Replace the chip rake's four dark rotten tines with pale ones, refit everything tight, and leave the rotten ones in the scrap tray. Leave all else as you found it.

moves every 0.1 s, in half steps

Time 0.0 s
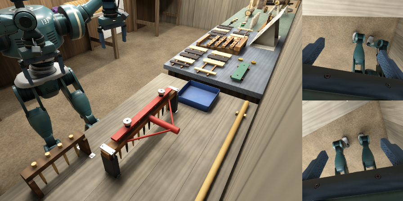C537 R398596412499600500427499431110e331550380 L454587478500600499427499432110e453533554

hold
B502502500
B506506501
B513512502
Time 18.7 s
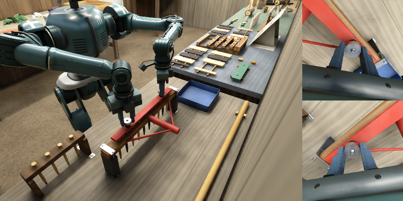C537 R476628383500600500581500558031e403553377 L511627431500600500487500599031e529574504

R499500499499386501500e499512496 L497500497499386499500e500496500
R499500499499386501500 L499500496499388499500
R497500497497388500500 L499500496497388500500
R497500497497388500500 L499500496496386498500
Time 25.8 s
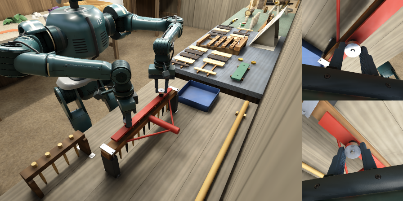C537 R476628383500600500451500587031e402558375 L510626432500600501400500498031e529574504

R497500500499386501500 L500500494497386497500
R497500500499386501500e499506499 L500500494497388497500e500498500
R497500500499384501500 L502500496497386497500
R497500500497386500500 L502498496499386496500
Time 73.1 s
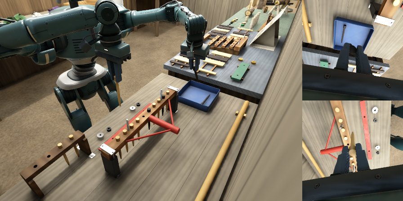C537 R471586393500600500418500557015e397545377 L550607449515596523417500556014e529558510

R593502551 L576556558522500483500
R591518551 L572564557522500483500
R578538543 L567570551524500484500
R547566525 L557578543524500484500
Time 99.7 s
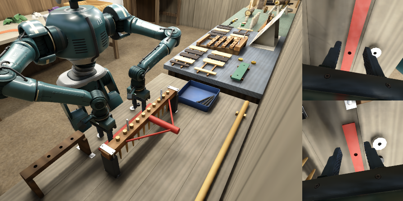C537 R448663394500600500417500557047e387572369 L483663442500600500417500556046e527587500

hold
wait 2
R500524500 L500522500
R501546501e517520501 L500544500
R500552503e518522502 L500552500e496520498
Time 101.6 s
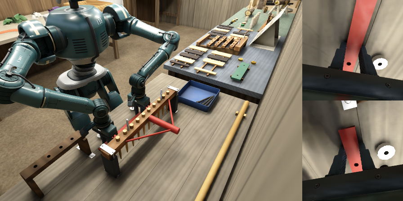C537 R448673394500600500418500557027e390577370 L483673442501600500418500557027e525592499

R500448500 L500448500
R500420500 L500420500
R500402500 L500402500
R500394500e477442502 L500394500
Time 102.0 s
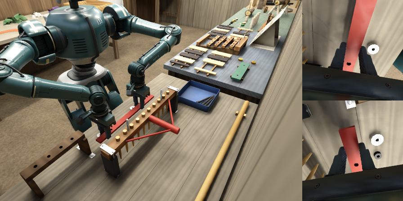C537 R448655394500600500418500557027e386569369 L483654442501600500418501557027e527584500

R501392499 L501392499
R504392496 L504394496e507442507
R509392492500498500500 L509394492501498501500
R519396486 L521398484
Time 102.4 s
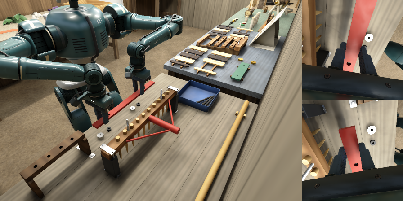C537 R449633393500600500418500557027e381558370 L484632441500600500418501557027e528572502

R533404476 L534406475
R550422460 L552424459500498500500
R565446447 L565448447e492474488
R574474439e557494513 L574476439e490486480
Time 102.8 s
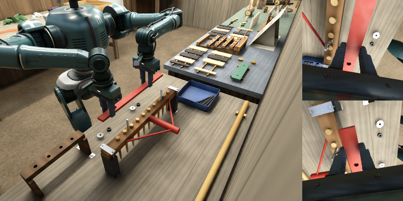C537 R461618384500600500418500557027e386552372 L496617432500600500418500557027e527564501

R576496441 L574498439e489500472
R555516456 L555516456
R530526476 L528526478
R510522491 L509520492
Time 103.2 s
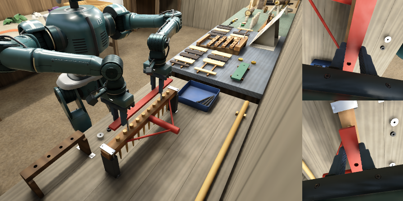C537 R471621376499600500417500556027e396554374 L505620424500600500418500557027e526566497

L503508497
hold
hold
hold
R499504501 L500504500
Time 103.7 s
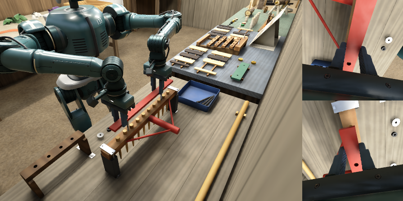C537 R471621376500600500417500556027e397555374 L505621424500600499418501557027e526566497

R499508501 L499508499
R499510499 L499510499
R500510500 L500510500
R500510500 L500510500
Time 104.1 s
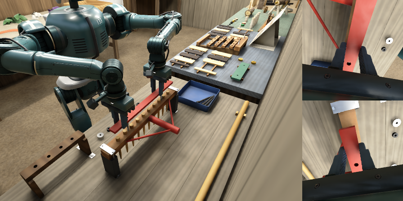C537 R470624376500600500417500556027e397555374 L505623424500600500418501557027e526567496

R499510501 L500512500
R500510500 L500512500
R500512500 L500512500
R500510500 L501510499
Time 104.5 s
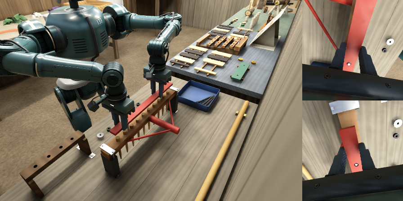C537 R470626376500600500417500556027e397557374 L505625424500600500418501557027e526568496

R500510500 L501510499
R500510500 L500510500
R501512501 L500512500
R499510501 L500512500
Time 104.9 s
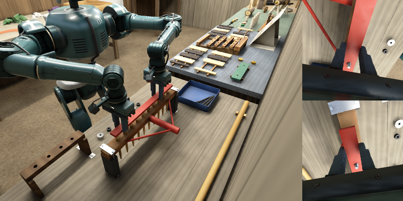C537 R471628376500600500417500556027e397558373 L505628424500600500418501557027e526570496

R499510501 L500510500
R500510500 L500510500
R500510500 L500510500
R500510500 L500510500
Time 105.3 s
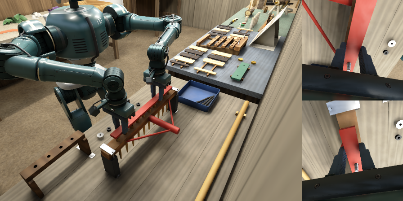C537 R470631376500600500417500556027e397559373 L505630424500600500418501557027e526571496

R501510501 L500510500
R500510500 L500512500
R500510500 L501512499
R500510500 L501512499
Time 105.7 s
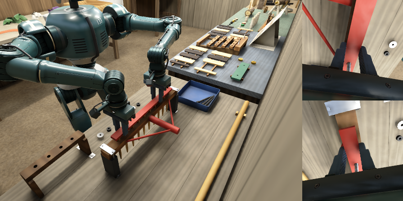C537 R470633376500600500418500557027e398560373 L505632424500600500418501557027e526572496

R500508500 L500510500
R501506501
R500500500500500500500 L500498500500500500500
L500498500
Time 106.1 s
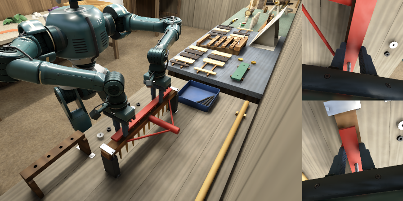C537 R470634375500600500417500556027e398561373 L505633424501600500418501557027e526573496

L500498500500498500500
hold
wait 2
R499500501500500500513 L500500500500498500513
hold
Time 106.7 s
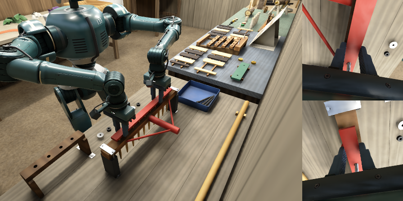C537 R470634376500600500417500556032e398560373 L505633424501600500417501556027e526573496

hold
hold
hold
R500498500
R500496500 L500498500
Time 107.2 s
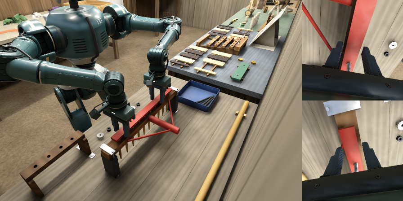C537 R470634376500600500417500556040e397560373 L505633424501600500417501556040e526573496

R500480500 L500482500
R500460500500500500497 L500458500500500500497
R494438511 L494438511
R484428527 L484428527
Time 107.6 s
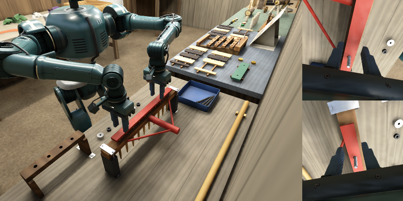C537 R470626376500600500417500556037e396557373 L505625424500600500417501556037e526569497

R469446552 L469448552
R453478577 L453480577501500501500e517482552
R445504589 L447506590
R444518593e475488499 L444516593
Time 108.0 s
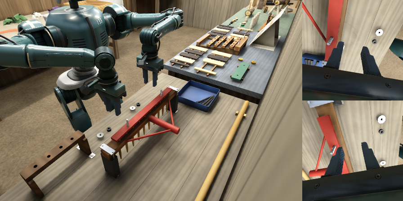C537 R461619391500600499417501556037e389552373 L496619439500600500417501556037e529565506

R447532590e485496498 L444530590
R448546583e495504497 L448546586
R455562572503500500500e506516498 L455564575
R462578563 L461578564
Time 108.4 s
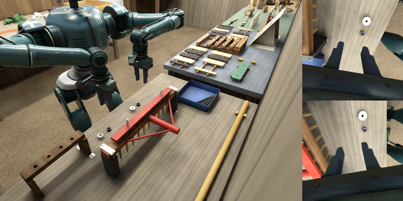C537 R450629408500600500417501556037e388553372 L486628457501600500417501556037e532569516

R470590548 L470590548
R478600536 L478598536
R487604522 L487602522501500501500
R494604511e537552502 L492604512
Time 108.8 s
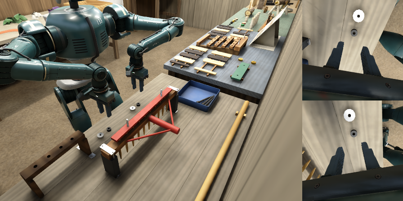C537 R445649417500600500417500556037e394563371 L481649465500600500417500556037e532581518

R497586503e527544503 L498586504
R500564500500500500500 L499564501
R500536500 L500536500
hold
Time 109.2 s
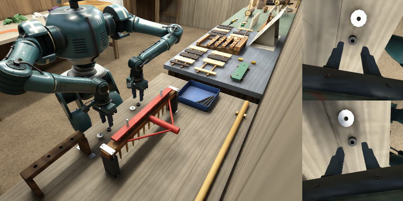C537 R445663417500600500417500556037e398571372 L480663465500600501417500556037e531589517

R500502500
hold
R500502500 L500500500
R500518500 L499518499
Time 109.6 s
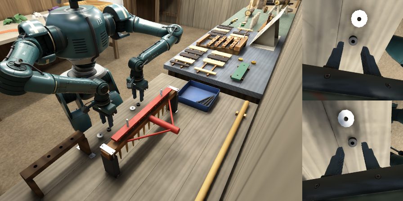C537 R445664417500600500417500556037e398571372 L480663465500600500417500556037e531589517

R500538500 L497538500
R500548500 L497548500
R503542500 L499542499499500501500
R501526501 L499526499
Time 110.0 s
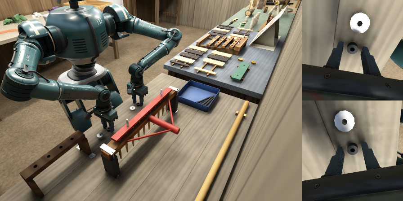C537 R445673417500600500417500556037e400577373 L480672465500600500417499556037e529594517

R500510500 L500510500
hold
R500500500500500500463 L500500500500500500463
R500500500
